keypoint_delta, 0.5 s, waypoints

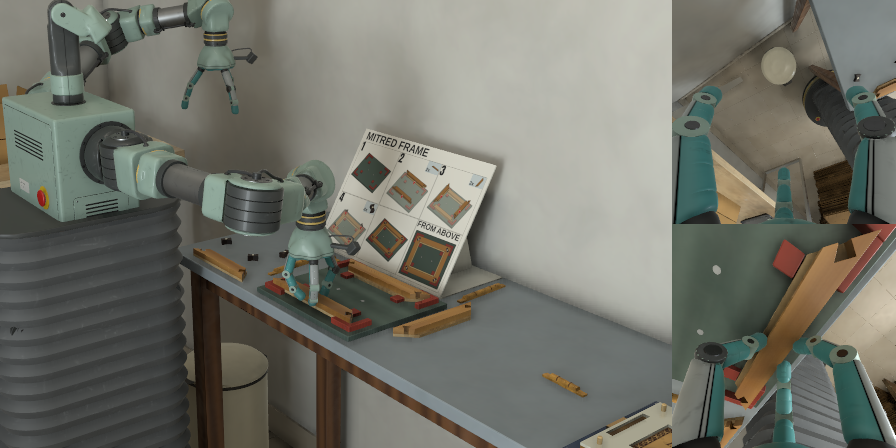R -45 779 1840, 0 100 2, -78 2 -62, 31, tips 0 -30 147, 17 11 145, -18 10 145. L -298 525 2486, 0 100 0, 61 0 -79, 142, tips 0 82 147, 71 -41 147, -71 -41 147. Base. Camera 816, 0 32 95, 100 -1 0

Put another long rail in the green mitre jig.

R500497502504500503496500497t500497500i503502500m497502500 L500500500500500501500501500 B500500500
